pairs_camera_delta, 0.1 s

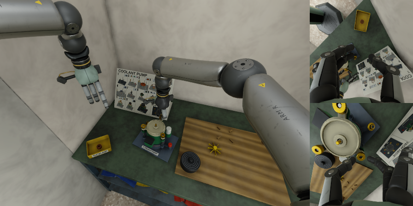R 35 64 767, -1 71 71, -28 -68 68, 27, tips 0 -23 145, 23 98 134, 0 22 146, -23 100 131. L -260 -34 598, 0 71 71, -51 -61 61, 35, tips 0 27 145, 23 -26 146, 0 -26 146, -23 -103 129. Base. Head -1 45. Camera 1627, 0 -70 -71

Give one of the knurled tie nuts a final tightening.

R: position x=-8 y=-5 z=-12 rotation rx=+0.0 ry=-9.5 rz=-9.6 grip=+3 thumb thumb_x=+0 thumb_y=-2 thumb_z=+0 index index_x=+0 index_y=+4 index_z=-3 middle middle_x=+0 middle_y=+2 middle_z=+0 ring ring_x=+0 ring_y=+2 ring_z=-1 | L: position x=+0 y=+0 z=+0 rotation rx=+0.0 ry=-0.1 rz=+0.1 thumb thumb_x=+0 thumb_y=+0 thumb_z=+0 index index_x=+0 index_y=+0 index_z=+0 middle middle_x=+0 middle_y=+0 middle_z=+0 ring ring_x=+0 ring_y=+0 ring_z=+0 | base forward=+0 left=+0 turn_left=+0.0
